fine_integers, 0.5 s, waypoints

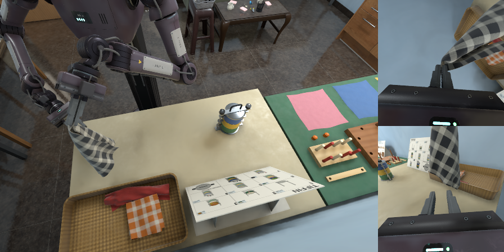R 420 -88 178, 48 84 -24, 87 -49 0, 24. L 519 62 421, 85 -19 -48, -30 57 -76, 2. Base. Camera 746 410 844, -50 -5 -86, -11 99 1
41992,-8763,17773,-17998,-10484,-14023,2430,51897,6243,42149,-8813,19836,-7577,246,0,0,0

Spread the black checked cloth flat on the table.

41996,-8721,17777,-17997,-10481,-14025,2430,52844,6293,42130,-6456,19169,-8550,0,0,0,-5
